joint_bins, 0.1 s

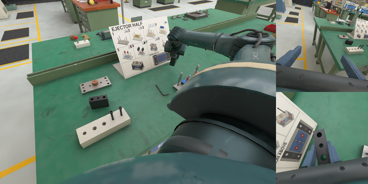R joints 56 85 -66 76 -125 65 72, 418 -727 103, 19 -56 -80, -95 -32 0, 30. L joints -30 31 76 133 -66 83 -35, 278 390 265, 79 -53 -32, -56 -83 0, 110. Torso joints 387. Base. Head -46 45. Camera 87 -59 497, 49 -50 -71, -72 -70 0

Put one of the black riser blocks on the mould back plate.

126 141 127 137 138 120 114 0 128 128 128 128 128 128 128 255 128 128 128 128 128 128
